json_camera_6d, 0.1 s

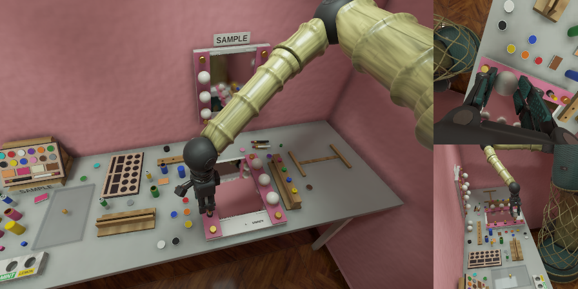R -40 187 660, 0 70 71, -31 -68 67, 44. Camera 1541, 0 -70 -72
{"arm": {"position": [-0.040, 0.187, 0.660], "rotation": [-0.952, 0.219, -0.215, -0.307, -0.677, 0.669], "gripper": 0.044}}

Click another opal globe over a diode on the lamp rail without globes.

{"arm": {"position": [-0.030, 0.193, 0.672], "rotation": [-0.951, 0.224, -0.211, -0.308, -0.677, 0.669], "gripper": 0.034}}
